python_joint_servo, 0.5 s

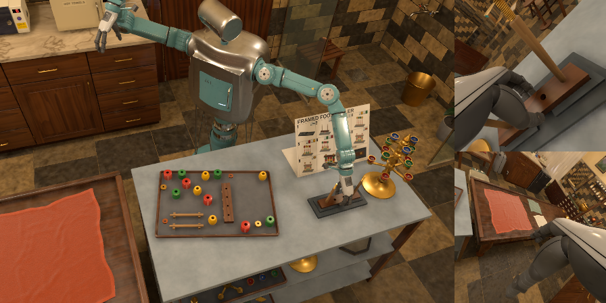R joints 123 58 -55 93 84 -115 31, 445 -363 1315, 0 0 -100, 100 0 0, 96, tips 15 -12 123, 21 106 124, 4 106 125. L joints 40 98 -81 64 116 -19 11, 278 781 839, -5 -6 -100, -64 -76 7, 36, tips 16 -21 124, 24 -73 125, 6 -73 125. Torso joints 289. Base. Camera 1470 753 2281, -60 -29 -75, -51 86 7
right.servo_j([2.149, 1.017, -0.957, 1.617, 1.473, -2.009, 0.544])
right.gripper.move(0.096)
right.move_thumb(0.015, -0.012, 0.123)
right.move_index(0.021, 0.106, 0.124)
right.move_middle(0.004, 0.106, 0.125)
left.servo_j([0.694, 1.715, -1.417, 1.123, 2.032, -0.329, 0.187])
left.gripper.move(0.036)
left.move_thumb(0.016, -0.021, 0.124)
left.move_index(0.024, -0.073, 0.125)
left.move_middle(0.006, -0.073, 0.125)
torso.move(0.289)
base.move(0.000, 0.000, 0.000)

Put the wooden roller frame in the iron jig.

left.servo_j([0.623, 1.737, -1.426, 1.197, 1.936, -0.178, 0.328])
left.gripper.move(0.023)
left.move_index(0.024, -0.072, 0.125)
left.move_middle(0.006, -0.072, 0.125)
